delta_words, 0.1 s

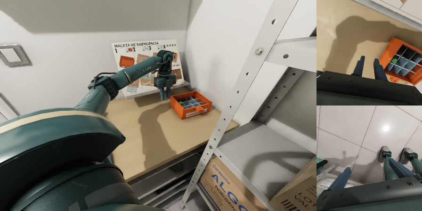R 114 837 -396, 0 100 -1, -89 0 46, 110. L 39 338 555, 4 100 -4, 84 -1 54, 27. Base. Head 46 35. Camera 1314, 0 58 81, 100 0 0

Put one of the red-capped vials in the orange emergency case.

R right 0 L left 59 down 1 near 29 tipnear 2 ccw 7 tipright 1 B500500500 E499500
